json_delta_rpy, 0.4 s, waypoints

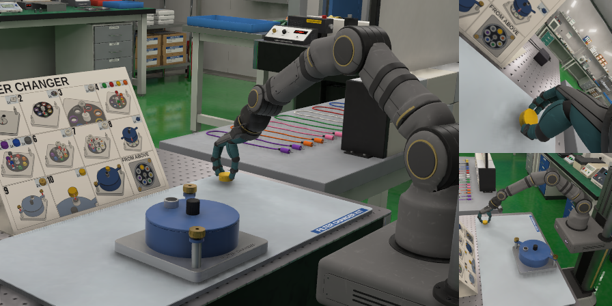R 642 -151 37, 1 -1 -100, 99 -16 1, 28, tips 13 19 104, 20 58 106, 5 60 105. Base. Camera -423 1173 537, 60 -76 -26, -77 -63 4

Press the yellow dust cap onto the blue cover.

{"arm": {"position": {"x": -30.6, "y": 63.4, "z": 34.1}, "rotation": {"roll": 0.3, "pitch": 0.4, "yaw": 3.5}, "grip": 0.16, "thumb": {"thumb_x": 0.8, "thumb_y": 7.3, "thumb_z": -1.5}, "index": {"index_x": -0.7, "index_y": -4.3, "index_z": -0.8}, "middle": {"middle_x": 0.0, "middle_y": -4.0, "middle_z": -0.9}}, "base": {"forward": 0.0, "left": -0.1, "turn_left": 0.0}}
